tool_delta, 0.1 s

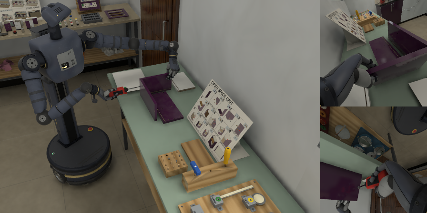R -280 1147 1564, 91 2 41, -13 96 25, 16, tips -8 31 119, 20 44 117, 6 80 125, -9 89 121, -31 72 110. L 61 1117 1718, -35 93 -13, -39 -1 92, 9, tips 13 -34 124, 25 -57 125, 7 -58 125, -10 -43 56, -22 -42 51. Base. Camera 2086, 0 63 78, 100 -1 0

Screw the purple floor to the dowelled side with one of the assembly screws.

R500496509503502505485t526540482i500501500m498474494r498493500l504494499 L507498508499502502491t509452470i494524488m497523487r500500500l500500500 B500500500
